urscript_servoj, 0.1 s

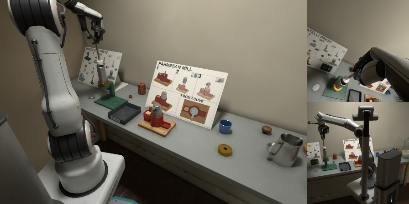R joints -31 7 75 -65 94 36, 614 193 1219, 7 -3 -100, 85 -52 7, 0, tips 22 56 176, 34 75 178, 9 77 177, -14 61 79, -31 60 72. Torso joints 434. Base. Camera -266 -343 1388, 84 20 -51, 22 -98 -1
servoj([-0.5471, 0.1194, 1.3029, -1.1291, 1.6456, 0.6204])
rq_move(255)
set_thumb([0.022, 0.056, 0.176])
set_index([0.034, 0.075, 0.178])
set_middle([0.009, 0.077, 0.177])
set_ring([-0.014, 0.061, 0.079])
set_little([-0.031, 0.060, 0.072])
set_torso([0.434])
set_base([0.000, 0.000, 0.0000])

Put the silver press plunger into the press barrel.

servoj([-0.5507, 0.1109, 1.3260, -1.1269, 1.6322, 0.6380])
set_thumb([0.023, 0.069, 0.172])
set_index([0.032, 0.068, 0.175])
set_middle([0.009, 0.070, 0.174])
set_ring([-0.015, 0.062, 0.079])
